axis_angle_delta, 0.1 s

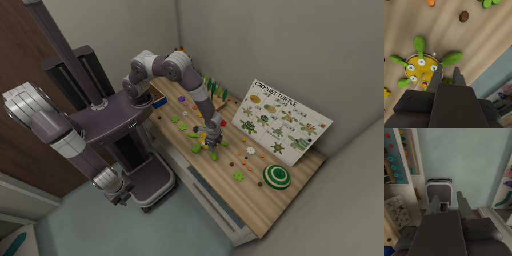R 415 -125 122, 1 0 -100, 18 -98 0, 44. L 458 344 72, 4 2 -100, 36 -93 -1, 28. Base. Camera 777 -30 876, -49 37 -79, 65 76 -4

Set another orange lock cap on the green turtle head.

right position: 0.0 0.0 0.0
left position: 4.0 3.7 -0.4; rotation: 0.10 -0.43 0.90 4.0
base: 0.0 0.0 0.0
